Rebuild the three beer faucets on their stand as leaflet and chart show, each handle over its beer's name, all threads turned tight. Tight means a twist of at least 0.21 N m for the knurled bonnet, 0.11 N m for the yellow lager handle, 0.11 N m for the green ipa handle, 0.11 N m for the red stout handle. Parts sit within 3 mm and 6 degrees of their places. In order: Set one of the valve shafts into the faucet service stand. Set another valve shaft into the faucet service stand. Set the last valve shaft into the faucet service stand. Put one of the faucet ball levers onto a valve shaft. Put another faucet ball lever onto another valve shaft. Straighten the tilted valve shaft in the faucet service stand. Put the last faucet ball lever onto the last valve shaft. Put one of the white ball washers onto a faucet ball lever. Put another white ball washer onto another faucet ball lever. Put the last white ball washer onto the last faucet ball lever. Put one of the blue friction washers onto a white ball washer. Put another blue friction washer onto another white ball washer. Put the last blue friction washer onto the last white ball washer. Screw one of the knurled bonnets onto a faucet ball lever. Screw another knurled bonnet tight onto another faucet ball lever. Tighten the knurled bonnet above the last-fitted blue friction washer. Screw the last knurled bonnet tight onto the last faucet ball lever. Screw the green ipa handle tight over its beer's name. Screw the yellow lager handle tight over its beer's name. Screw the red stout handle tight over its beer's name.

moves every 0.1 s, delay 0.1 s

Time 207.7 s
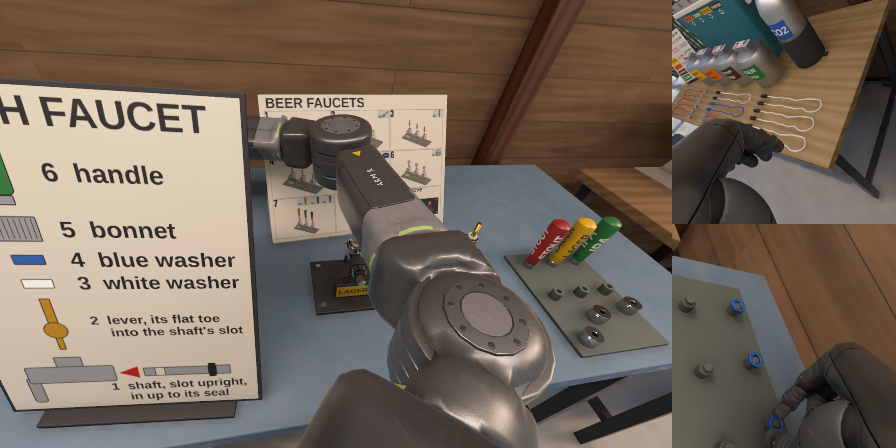C542 R415611400506598519428492569002t515535624i516559626m507544566r490541558l478541553e506557354 L401551208500600500586500449096t515512623i521394624m504394625r487393622l472396602e402551136 E441539

R506466496500496500500
R513457492500492500500m500501498r500501499l500500499
R524455486499488500500e535482506
R534459480498486500500
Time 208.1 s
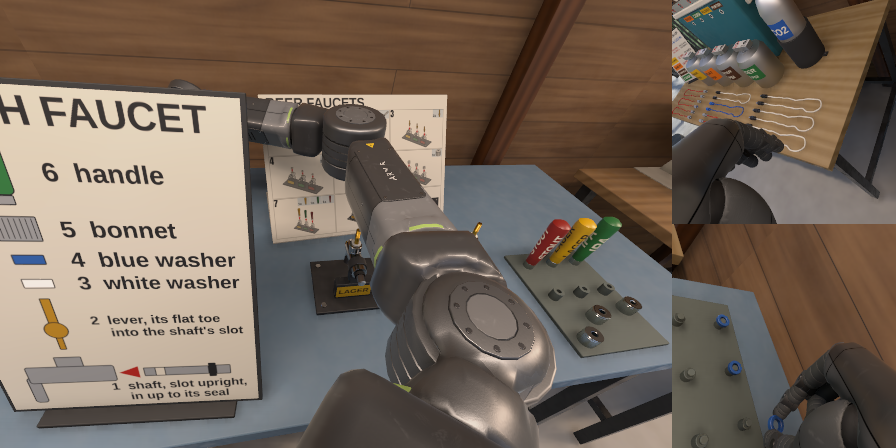C542 R418598398505598519423491563002t515534624i516559626m507544563r490542556l478541552e511553355 L401551208500600500586500449096t515512623i521394624m504394625r487393622l472396602e402551136 E441539

R542467474498485500500t502512497r499502499
R546474470498485501500
R548480469498485500500
R549483468498485500500
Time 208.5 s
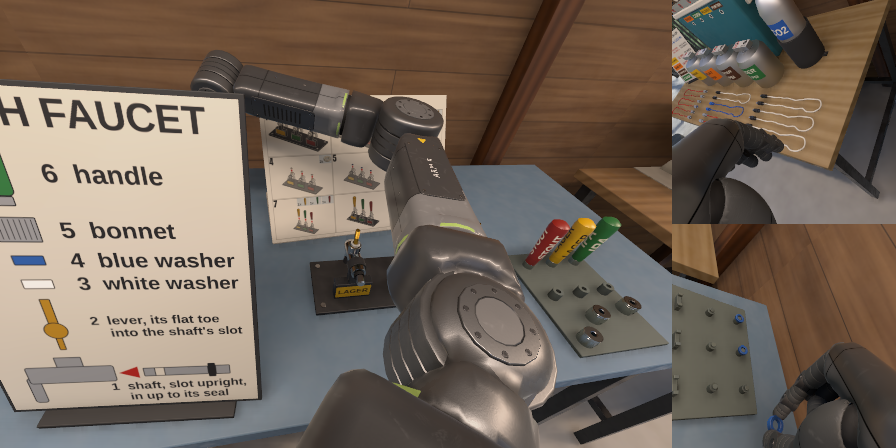C542 R434586388500598518412491547003t515534625i516559626m507545562r490543556l478541551e530550357 L401551208500600500586500449096t515512623i521394624m504394625r487393622l472396602e402551136 E441539

R549487467499486500500
R550488467499487500500
R550490466499487500500
R550491466499487500500
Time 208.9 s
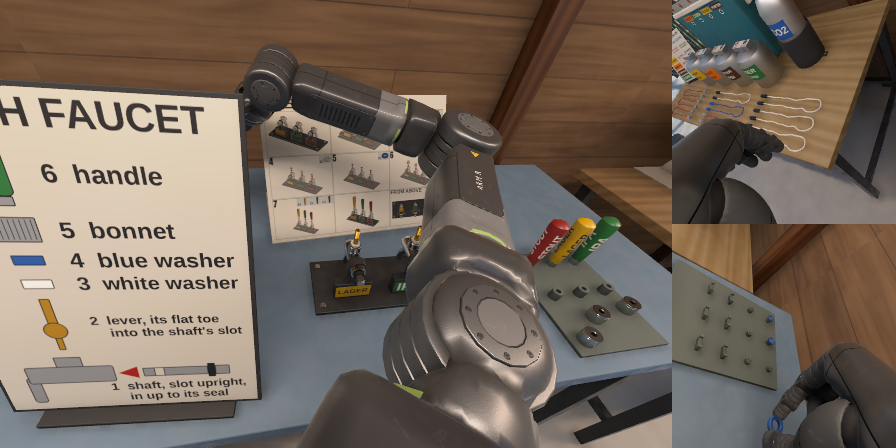C542 R453581376496598517405491529003t515534625i516559626m507545562r489543556l478541551e552552354 L401551208500600500586500449096t515512623i521394624m504394625r487393622l472396602e402551136 E441539

R550492466499488500500
R550492466499488500500e547512475
R549492466499488500500e543515474
R549492466499488499500e539518472
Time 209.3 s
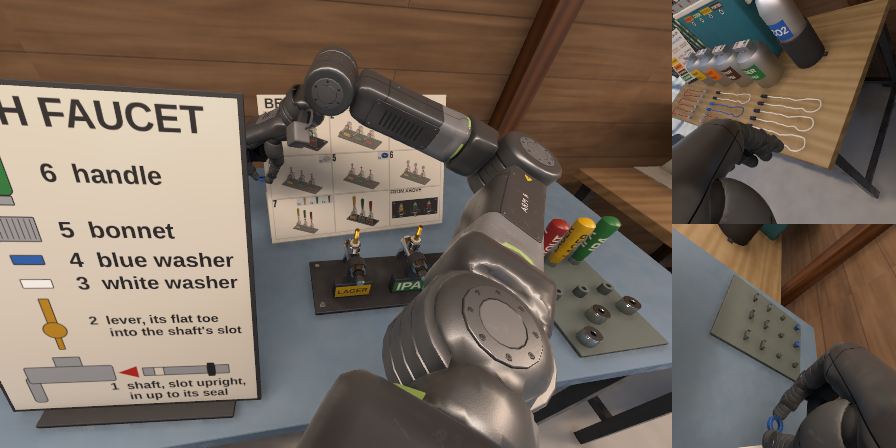C542 R473577363493598517401490513003t515534625i516559626m507545562r489543556l478541551e571555345 L401551208500600500586500449096t515512623i521394624m504394625r487393622l472396602e402551137 E441539

R549492467499488499500e536519468
R549492467500488500500e534521466
R549491467500488500500e529521466
R549491466500488500500e525523465
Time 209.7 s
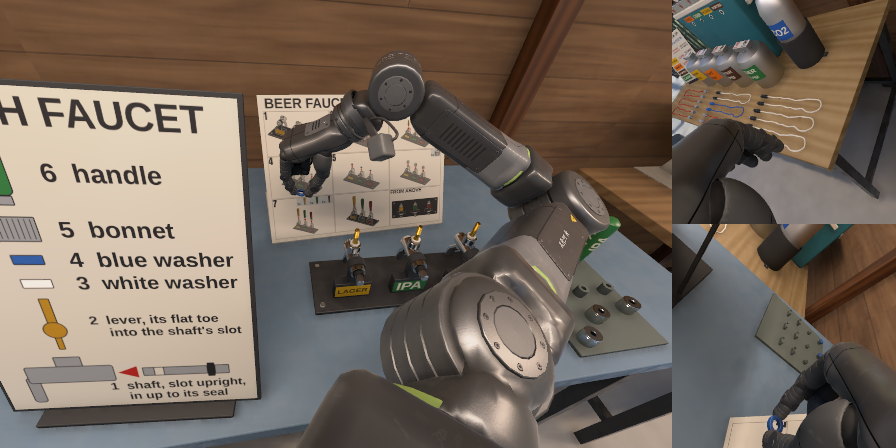C542 R492575350490598516401490497003t515534625i516559626m507545562r489543556l478541551e586564333 L401551208500600500586500449096t515512623i521394624m504394625r487393622l472396602e402551137 E441539

R548492467500486499500e521524467
R545496469501485499500e518525467
R533507477500487499500e512521472
R520517486500490499500
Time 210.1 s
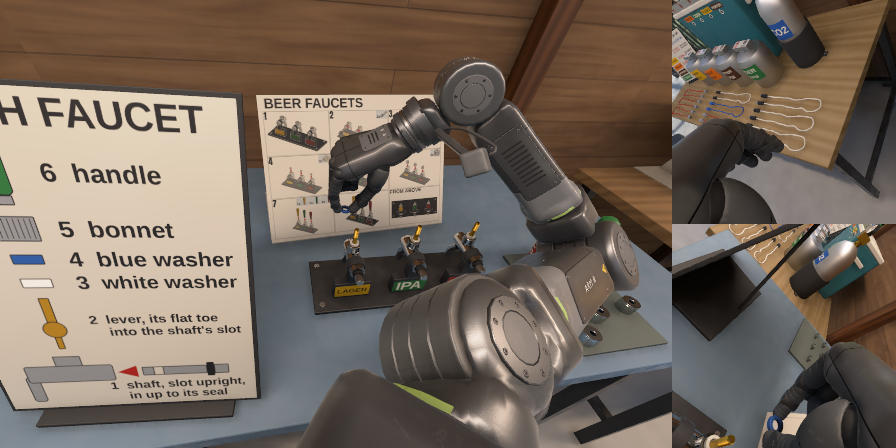C542 R511572338487598516403490479003t515534625i516559626m507545562r489543556l478541551e596573319 L401551208500600500586500449096t515512623i521394624m504394625r487393622l472396602e401551137 E441539

R508515495499494499500
R502507499
hold
hold
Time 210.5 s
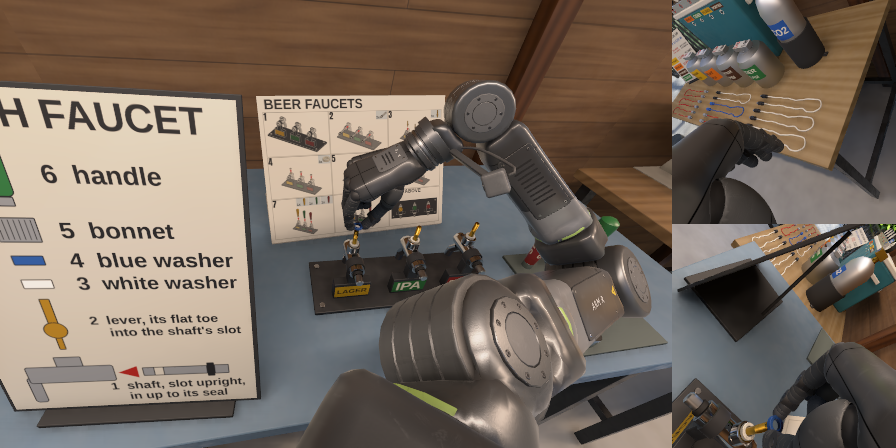C542 R514578335486598515404491472003t515534625i516559626m507545562r489543556l478541551e598578312 L401551208500600500586500449096t515512623i521394624m504394625r487393622l472396602e401551137 E441539

hold
R499500500501500498500
R498501500501500495500
R497502499501500495500
R497503499501500496500
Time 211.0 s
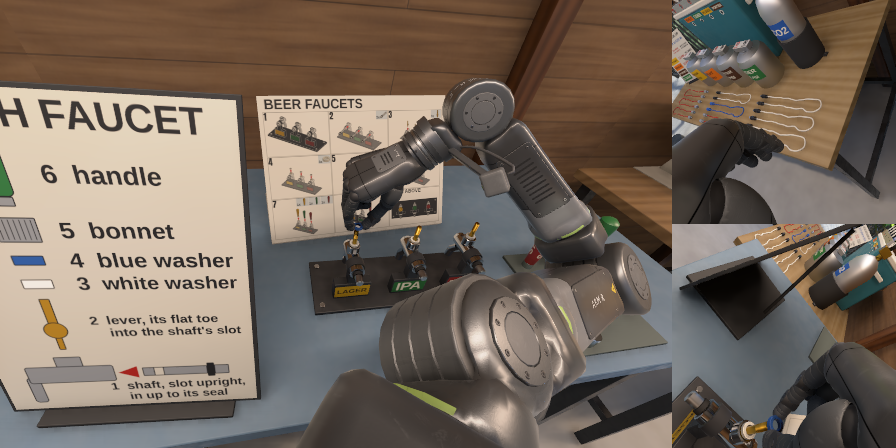C542 R514578335489598516404494472003t515534625i516559626m507545562r489543556l478541551e598577313 L401551208500600500586500449096t515512623i521394624m504394625r487393622l472396602e401551137 E441539

R498506500
R499509500
R499511500
R499512500
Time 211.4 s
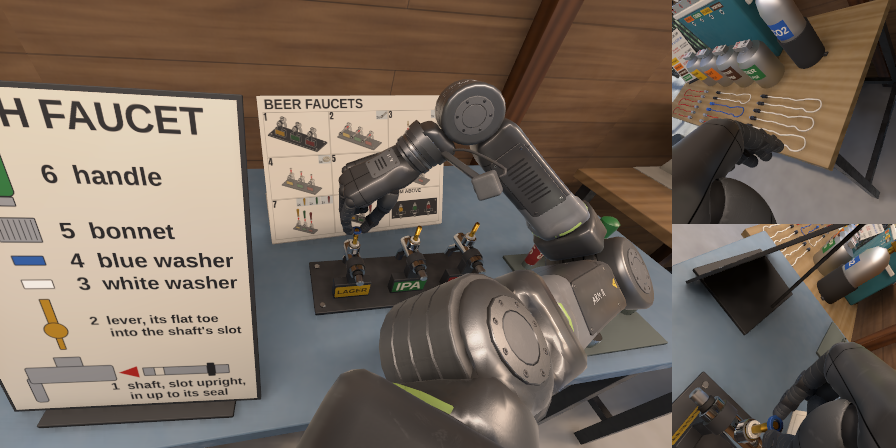C542 R514580335492598516404497472003t515534625i516559626m507545562r489543556l478541551e598576313 L401551208500600500586500449096t515512623i521394624m504394625r487393622l472396602e402551137 E441539

R499513500t501513496i502488496
R499512501t501510497i502491497
R499508500t500503499i500497499
Rt500499500i500501500
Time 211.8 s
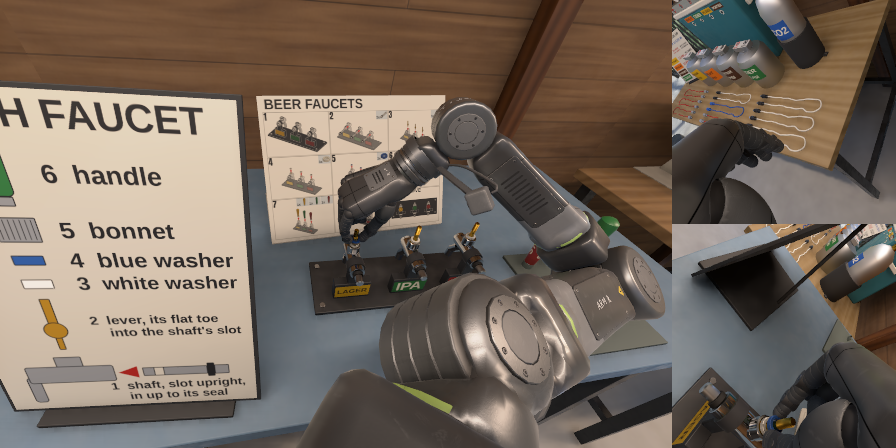C542 R514585335492598516404497472003t515534625i516559626m507545562r489543556l478541551e599578310 L401551208500600500586500449096t515512623i521394624m504394625r487393622l472396602e402551137 E441539

Rt500499500
Rt500498500i500502500
Rt500498500i499502500
Rt500495500i499505500m500500502r500499501l500499501
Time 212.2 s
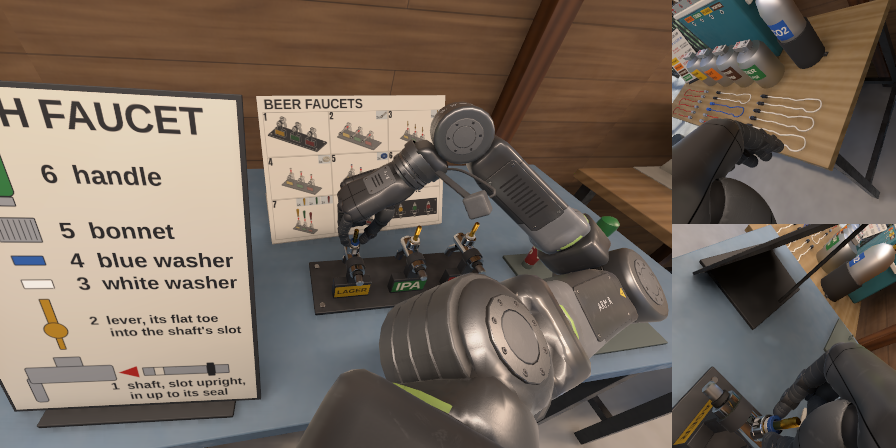C542 R514586335492598516404497472006t515532625i516561626m507545562r489543556l478541551e600578310 L401551208500600500586500449096t515512623i521394624m504394625r487393622l472396602e401551137 E441539

Ri499505500l500500503
Rm500500505r500498506l501499503
Rm500497506r500499504l502497504
Rm500499507r500499507l501499504
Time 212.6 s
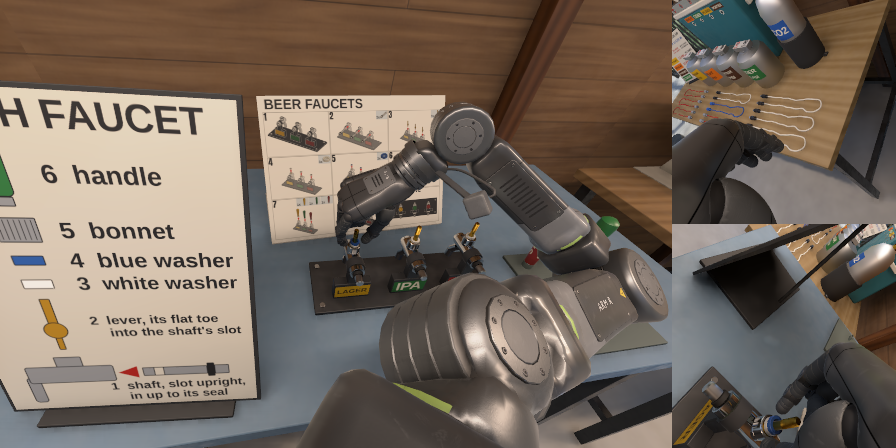C542 R514586335492598516404497472013t515527625i515566626m507545565r490542558l478541554e600578310 L401551208500600500586500449096t515512623i521394624m504394625r487393622l472396602e402551137 E441539

Rl500500504
Rm499501504r500499503
Rr500500502
Rr500500501l501500501
